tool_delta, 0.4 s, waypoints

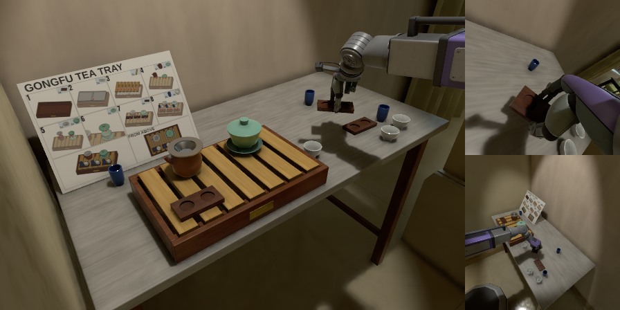R 307 463 917, -1 100 0, 20 0 98, 49, tips 15 13 122, 24 77 123, 6 77 123, -8 29 65, -17 31 56. Base. Camera 575, -2 58 82, 100 3 0

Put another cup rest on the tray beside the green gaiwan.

R568361500500500455485t500515497i499491499m500491498r500500499l500500501
